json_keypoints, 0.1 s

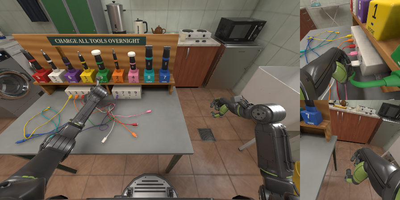R 448 -338 114, 17 43 -89, 96 -28 5, 17, tips 17 25 107, 17 69 107, 6 44 74, -10 40 66, -21 39 60. L 614 402 31, 51 10 -85, 16 -99 -2, 1, tips 17 -35 106, 19 -57 106, 6 -43 71, -10 -40 63, -21 -40 57. Base. Head 0 46. Camera 102 -1 556, 70 0 -72, 0 -100 0
{"right": {"points": [427.1, -389.3, 220.4, 429.9, -333.2, 112.8, 465.2, -343.4, 114.7], "thumb": [17.3, 24.7, 106.7], "index": [17.0, 69.3, 107.4], "middle": [6.4, 43.7, 74.5], "ring": [-9.9, 39.9, 66.0], "little": [-21.1, 39.5, 59.8]}, "left": {"points": [552.5, 389.9, 133.0, 615.3, 392.2, 30.3, 612.0, 412.5, 30.8], "thumb": [17.2, -34.7, 105.9], "index": [19.0, -56.9, 106.3], "middle": [6.3, -43.4, 71.1], "ring": [-9.9, -40.1, 63.4], "little": [-21.3, -39.6, 57.3]}, "base": [0.0, 0.0, 0.000], "head": [0.000, 0.801]}

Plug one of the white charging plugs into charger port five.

{"right": {"points": [427.3, -389.3, 220.4, 429.8, -333.0, 112.8, 465.6, -343.4, 114.7], "thumb": [17.4, 24.8, 106.7], "index": [16.9, 69.3, 107.4], "middle": [6.4, 43.8, 73.9], "ring": [-9.9, 39.9, 65.5], "little": [-21.6, 39.5, 59.0]}, "left": {"points": [555.3, 389.9, 133.3, 618.0, 392.8, 30.5, 614.7, 412.6, 31.0], "thumb": [20.2, -56.7, 91.9], "index": [23.0, -35.9, 93.3], "middle": [6.3, -43.5, 69.0], "ring": [-10.0, -40.4, 61.2], "little": [-20.5, -40.6, 55.9]}, "base": [0.1, 0.2, 0.000], "head": [-0.002, 0.800]}
